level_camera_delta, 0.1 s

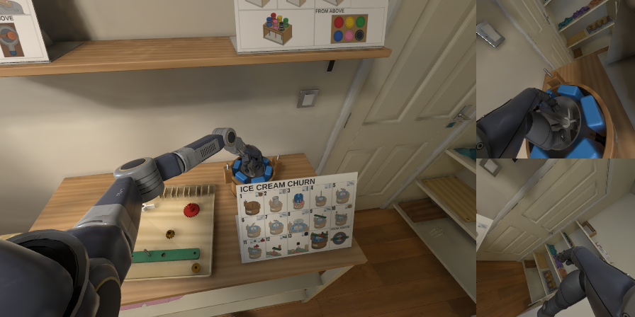R 474 319 118, 39 91 16, 53 -36 77, 96, tips 15 -12 123, 21 106 124, 4 106 125, -13 107 122, -28 104 102. L 62 608 570, 3 100 -2, -85 2 -53, 36, tips 15 -21 124, 23 -73 126, 6 -72 125, -10 -41 63, -22 -40 57. Base. Camera 1598, 0 69 72, 100 0 0

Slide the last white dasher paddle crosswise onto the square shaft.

R500500500500500500500 L500493500t500500500i500501500m501500500r500500501l500500501 B500500500
